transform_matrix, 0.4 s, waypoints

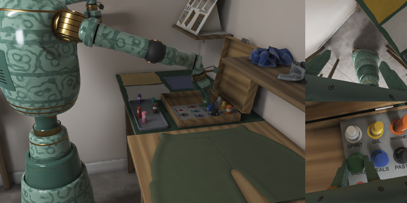R 621 -460 68, 30 -17 -94, -49 -87 0, 32. L 492 269 339, 0 0 -100, 0 -100 0, 110. Base. Camera -556 -1243 630, 66 65 -38, 70 -72 -1
right matrix: 0.814 -0.494 0.304 0.621 -0.463 -0.869 -0.173 -0.460 0.350 0.000 -0.937 0.068; gripper: 0.032
left matrix: 1.000 0.001 0.000 0.492 0.001 -1.000 0.000 0.269 0.000 0.000 -1.000 0.339; gripper: 0.110
base: 0.000 0.000 0.000

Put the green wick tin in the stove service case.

right matrix: 0.814 -0.494 0.305 0.621 -0.462 -0.870 -0.174 -0.460 0.351 0.001 -0.937 0.058; gripper: 0.030
